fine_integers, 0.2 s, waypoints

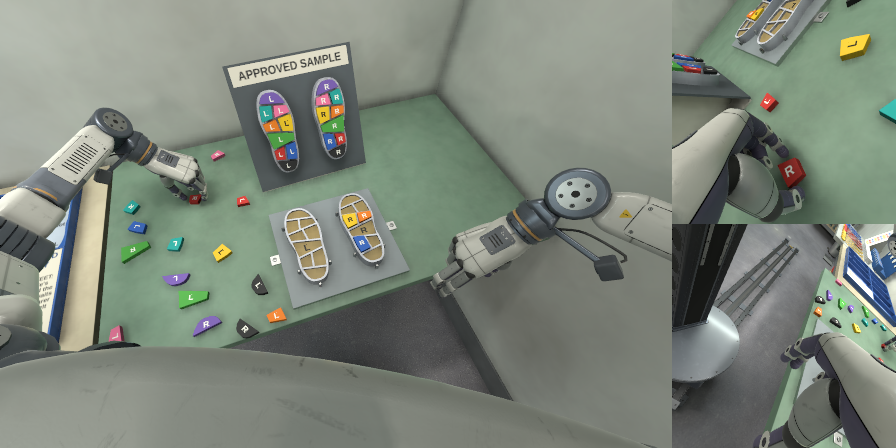R 365 -188 107, 0 1 -100, -49 87 1, 86, tips 15 -4 124, 24 98 126, 6 98 126, -10 40 66, -22 39 60. L 522 455 18, 0 0 -100, -14 99 0, 22, tips 15 -21 124, 15 -72 125, 6 -44 74, -10 -41 66, -22 -40 59. Base. Head 10 57. Camera 118 12 625, 53 9 -84, 17 -99 0
36512,-18783,10667,7944,-30394,-128,8640,1548,-372,12427,2357,9760,12562,632,9776,12554,-1001,4046,6576,-2162,3871,5977,52168,45494,1814,2229,-31326,-74,2233,1529,-2062,12431,1548,-7209,12536,643,-4381,7401,-991,-4071,6571,-2174,-3954,5915,0,0,0,1715,10011

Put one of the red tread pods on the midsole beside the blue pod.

36523,-18790,10655,7942,-30392,-130,8659,1546,-419,12429,2354,9779,12558,628,9847,12543,-1003,4053,6587,-2139,3914,5946,52168,45496,1614,2235,-31326,-88,562,1529,-3262,12431,1546,-6188,12533,641,-4383,7369,-994,-4096,6558,-2158,-3956,5925,16,-22,-3,1719,10011
